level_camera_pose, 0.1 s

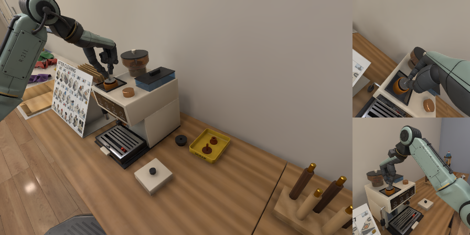R -276 250 640, 4 100 6, 60 -7 80, 0, tips 19 46 148, 22 68 150, 8 54 76, -13 52 68. Camera 1309, -3 60 80, 100 6 0
R431563410504600506560493580000t500500500i500500500m500500500r500500500

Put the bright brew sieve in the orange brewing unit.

R431564410t502513496i502488495
